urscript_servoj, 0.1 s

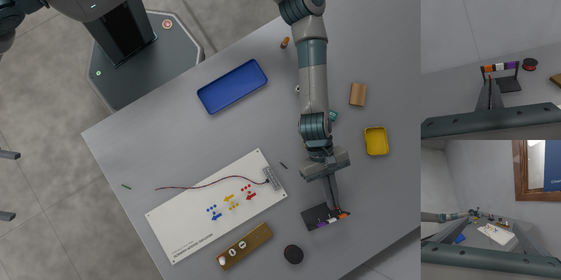R joints -11 37 64 126 -62 81 -16, 393 -452 1109, 72 69 -7, 65 -70 -30, 128. L joints 56 25 -60 72 -155 40 37, 912 147 844, 83 -22 -52, -26 -97 0, 4. Torso joints 674. Base. Camera 653 -109 1892, -10 8 -99, 61 80 0
servoj([-0.1913, 0.6396, 1.1176, 2.1918, -1.0805, 1.4161, -0.2731]) # right
rq_move(0) # right
servoj([0.9826, 0.4286, -1.0413, 1.2538, -2.7004, 0.7058, 0.6488]) # left
rq_move(247) # left
set_torso([0.674])
set_base([0.000, 0.000, 0.0000])

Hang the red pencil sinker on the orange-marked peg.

servoj([0.9852, 0.4228, -1.0426, 1.2400, -2.6982, 0.6991, 0.6447]) # left
rq_move(246) # left
set_base([0.000, 0.000, -0.0006])
